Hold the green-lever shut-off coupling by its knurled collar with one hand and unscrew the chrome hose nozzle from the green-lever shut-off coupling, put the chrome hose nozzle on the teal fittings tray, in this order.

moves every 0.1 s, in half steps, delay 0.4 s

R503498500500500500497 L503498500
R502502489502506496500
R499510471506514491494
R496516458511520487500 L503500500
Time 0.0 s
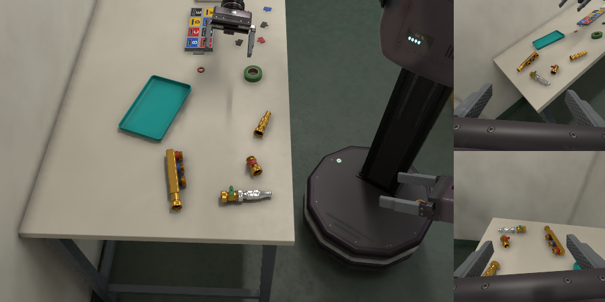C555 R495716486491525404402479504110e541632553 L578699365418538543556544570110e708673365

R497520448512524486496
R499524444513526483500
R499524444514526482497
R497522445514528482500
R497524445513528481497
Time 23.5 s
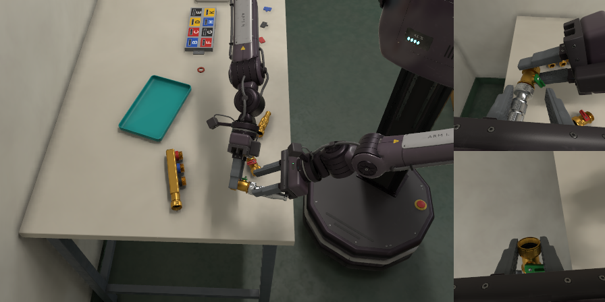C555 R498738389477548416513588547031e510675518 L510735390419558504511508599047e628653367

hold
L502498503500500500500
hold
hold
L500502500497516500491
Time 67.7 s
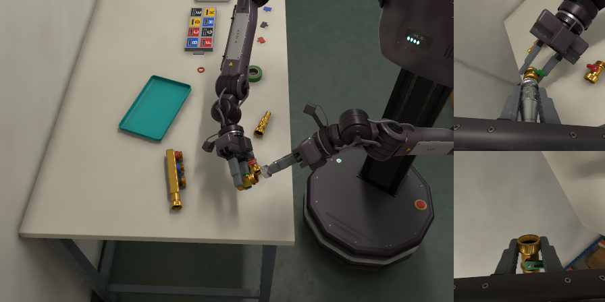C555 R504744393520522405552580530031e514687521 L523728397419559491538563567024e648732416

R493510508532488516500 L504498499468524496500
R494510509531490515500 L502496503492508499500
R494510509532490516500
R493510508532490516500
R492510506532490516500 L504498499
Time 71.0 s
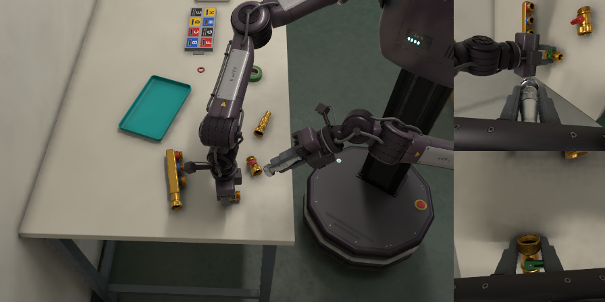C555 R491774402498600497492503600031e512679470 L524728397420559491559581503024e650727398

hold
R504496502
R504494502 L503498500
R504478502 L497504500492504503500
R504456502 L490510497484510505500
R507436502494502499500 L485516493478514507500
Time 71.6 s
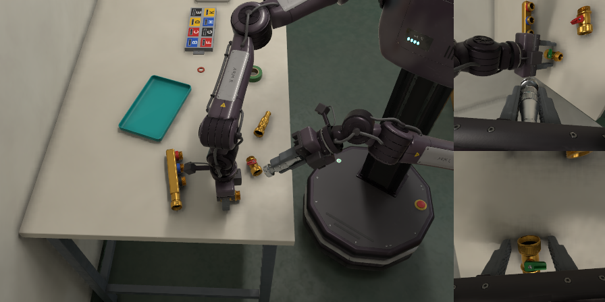C555 R491775402498600497491503600055e512679470 L523728397420559491559581503024e650727398

R512428503488506497500 L481518494472516508500
R514434505479508495500 L479520495469518508500
R520446507472510493500 L479518495469518508500
R522454506470512492500 L478520494472518508500e493478470
R521458505470512492500 L478520494472518508500
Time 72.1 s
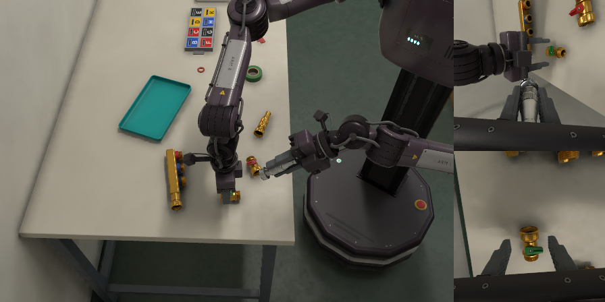C555 R492762402499600492494508600055e509674477 L519732396416554490555582483024e652724391

R521462505470512492500 L480518493470518507500
R521464505470512492500 L482518493472516508500
R519464506468512494500 L485516496476514508500
R519462506468512494500 L488512497481512504500
R519462506470512492500 L493506500490508503500
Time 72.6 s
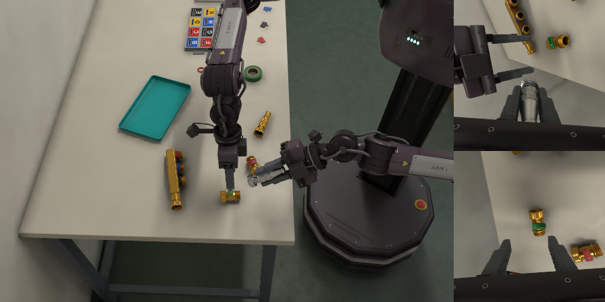C555 R497749403503594465506535593055e506673500 L512738395411545491543576451024e650719384

R519464506470512492500 L500500500
R519464506471510494500 L504496499498500501500
R518466507471510494500
R514470505476508495500 L503498500
R514476505482506496500
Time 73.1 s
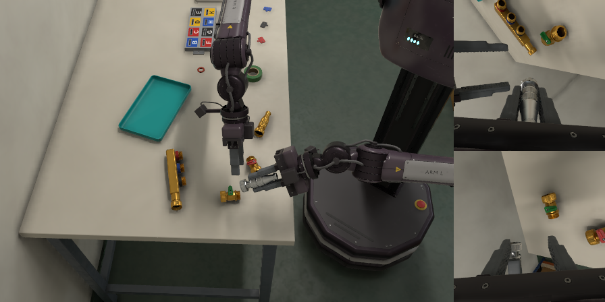C555 R501739405503579439519560578055e510671521 L509741394409540493535569437024e649717382

R510484503488504497500
R504494502494502499500
R503498500
hold
hold
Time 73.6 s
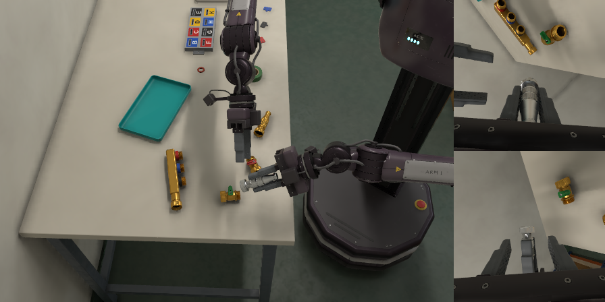C555 R504732406501565424527573563055e514667531 L509741394409540493535569437024e649717382

hold
hold
R507498500
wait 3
R501518477498498501497
R500536456500498503500
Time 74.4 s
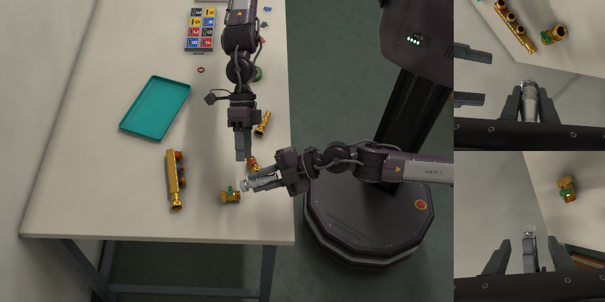C555 R505732406501565424527573562055e514667531 L509741394409540493535569437024e649717382

R499542448500498503500
R499540451e483526446
R503532460
R504518472
R503510488
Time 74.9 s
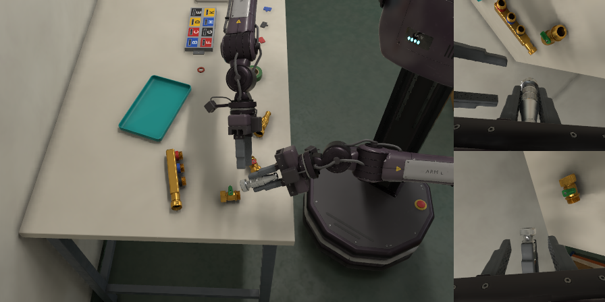C555 R505738399501564424526574563053e511673524 L509741394409540493535569437024e649717382

hold
R503498500
R503498500498500501460
R504498499500500500460
R504498502500500500460
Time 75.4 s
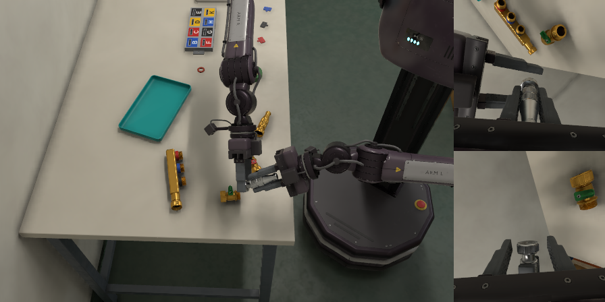C555 R504745391501564423526574562052e509676516 L509741394409540493535569437024e649717382

R503496500
R503498500500500500460
R503498500500500500467
hold
hold
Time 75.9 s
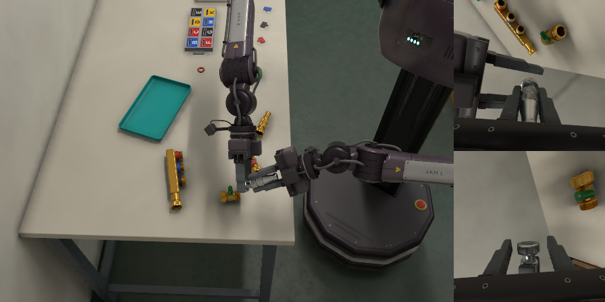C555 R504745391501564423525574562040e509676517 L509741394409540493535569437024e649717382

hold
hold
L503496500500500500536
hold
hold
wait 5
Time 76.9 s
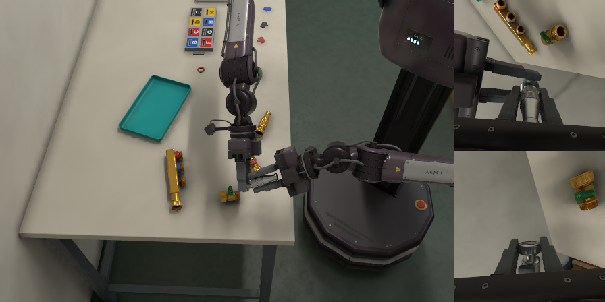C555 R504745391501564423526574562031e509676517 L509741394409540493535569437042e649717382

R497500500 L520492503
R483506497 L549478506e538498484
R464510509502498506500 L574470506e559496476
R452508530505496514500 L586464506
R443504551510492520500 L585464507
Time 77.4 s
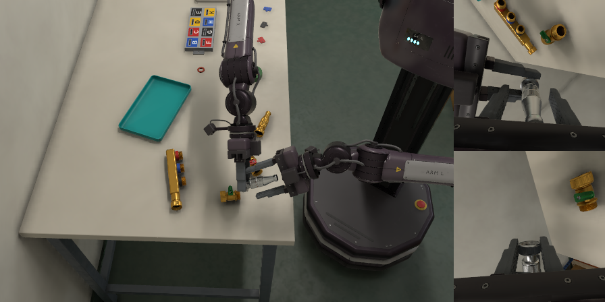C555 R503745391501564423525574562031e509676516 L510740394409540493535569437060e650717382

R440500567512490526500 L574468510
R437500576512490531500 L552478507
R438500578514488532500 L524490502
R440498577515488531500
R441498578515488531500
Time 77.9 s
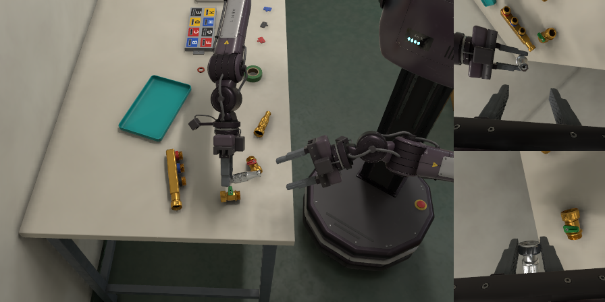C555 R489748401495569428511573568031e510673521 L531731395409540493535569437060e669716377

R442496580514488532500
R444494579514488532500
R445494577515488531500
R444494579515490531500
R441494578514490532500
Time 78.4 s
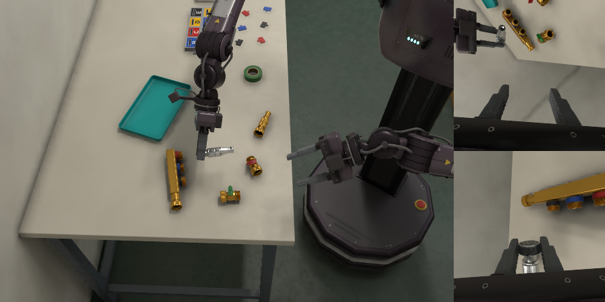C555 R472748423481574436481561577031e514667532 L534730396409540493535569437060e671716376

R442494577514488532500
R444496579514488532500
R444494579514488532500
R445496577515488531500
R442496577515488531500
